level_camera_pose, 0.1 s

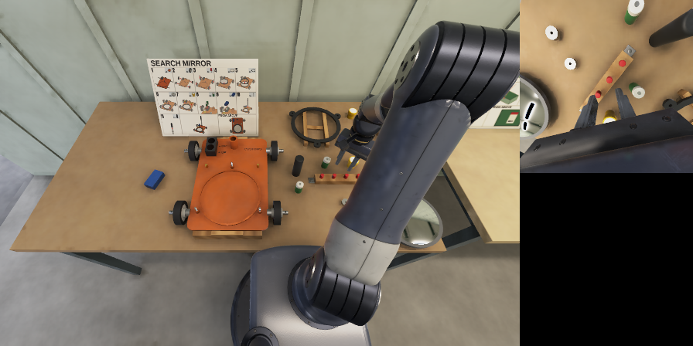R 295 618 437, -6 99 -9, -80 1 60, 35. Base. Head 0 57. Camera 716, 0 84 54, 100 0 0
R574655359494599491420501560035 B500500500 E500500

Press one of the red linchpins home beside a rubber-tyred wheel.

R578659357499600498414500551033
